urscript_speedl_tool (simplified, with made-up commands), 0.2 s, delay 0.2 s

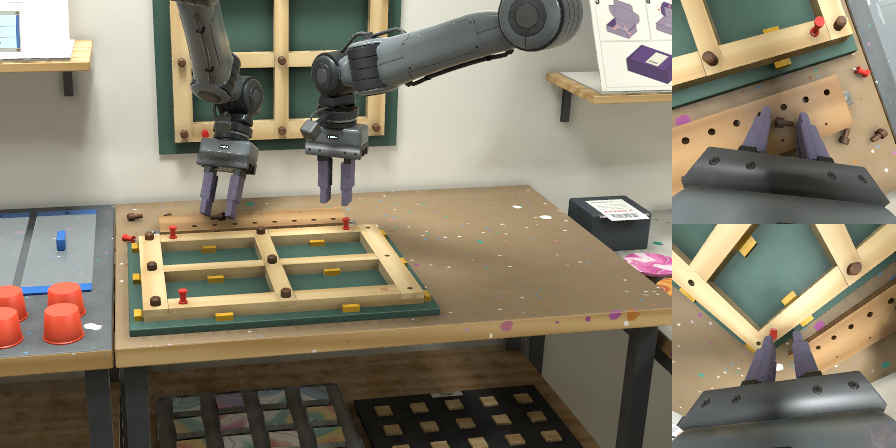R 8 521 1619, 0 100 0, -95 0 31, 26. L -197 569 1679, -15 87 -48, -96 0 29, 37. Base. Camera 608, 1 33 94, 100 -2 0

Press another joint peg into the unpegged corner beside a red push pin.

right: speedl(in_tool([0.000, 0.000, 0.000, 0.00, 0.00, 0.00]), a=5)
right: rq_move(183)
left: speedl(in_tool([0.040, 0.000, -0.069, 0.02, -0.07, -0.21]), a=5)
left: rq_move(155)
set_base([0.000, 0.000, 0.00])
